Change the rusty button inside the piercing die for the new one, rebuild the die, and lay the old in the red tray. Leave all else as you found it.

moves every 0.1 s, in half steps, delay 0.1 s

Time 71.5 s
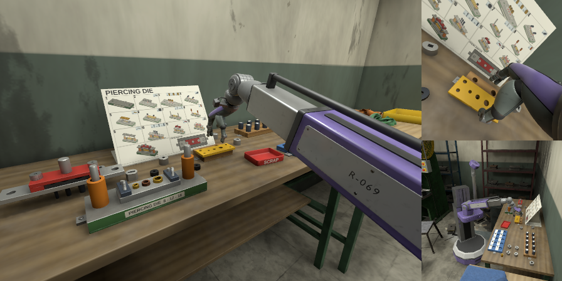C519 R506561434498600500445499584070t515505622i524590623m506590623r491531578l482532570e536518391

hold
hold
R502500500
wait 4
Rt500498501i499502500m500495499
Rt500494501i496507498m499481496
Rt500489501i494511497m498464486
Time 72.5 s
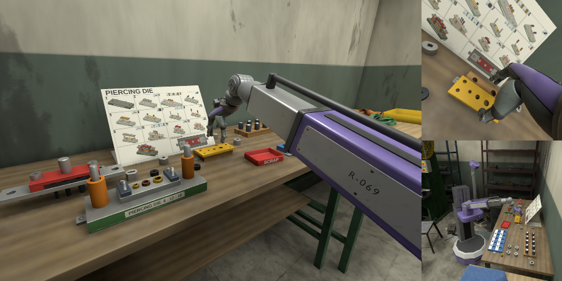C519 R506561434498600500445499584070t515504622i523591623m506587623r491531578l482532570e536518391

Rt501488500i494511497m500457472
Rm501470473
Rt500496499i498503499m502484480
Rm501493489
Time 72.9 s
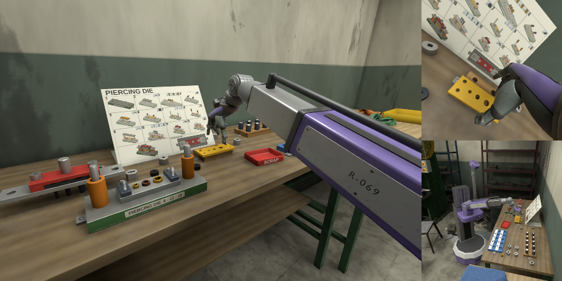C519 R506561434498600500445498584066t515491623i516603619m506541595r491531578l482532570e536518391

hold
R496498497t500501500i500499501
R474498489t500505500i500495501
R448496477t500508500i499493502
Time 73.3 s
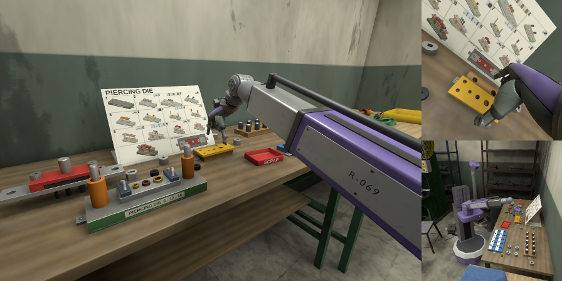C519 R505561434498600500445499584063t515491622i516602619m506536587r491531578l482532570e534518390

R419494465t500510500i499491502
R403494456t500509499i500492502
R397494446t500510493i500492496
R398494439500498498500t500511487i500491490
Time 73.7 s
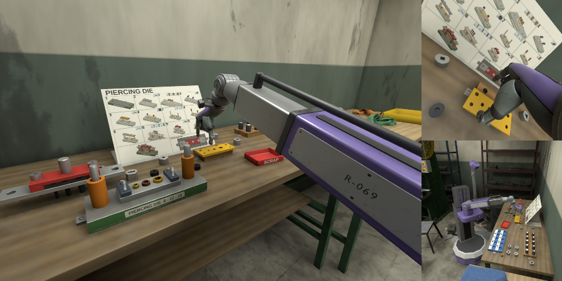C519 R489561427498600501445499584046t515503621i515592622m506536587r491531578l482532570e519518384

R405494428t500509487i500490485
R412494419t500505492i501490487
R425494407t501506495i501496493
R437494399t500501499i500501500
